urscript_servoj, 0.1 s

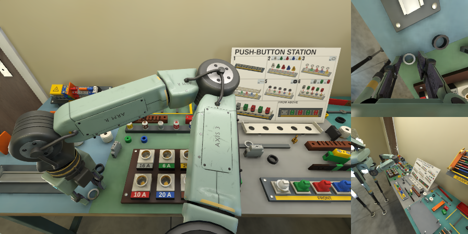R joints -6 108 -79 134 -69 86 53, 305 323 23, 0 -1 -100, 100 -4 0, 40. Torso joints 569. Base. Camera 232 31 483, 67 27 -69, 38 -93 0
servoj([-0.1008, 1.8780, -1.3731, 2.3312, -1.2087, 1.4995, 0.9180])
rq_move(170)
set_torso([0.569])
set_base([0.000, 0.000, 0.0000])

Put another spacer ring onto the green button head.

servoj([-0.1015, 1.8744, -1.3826, 2.3363, -1.2190, 1.4934, 0.9209])
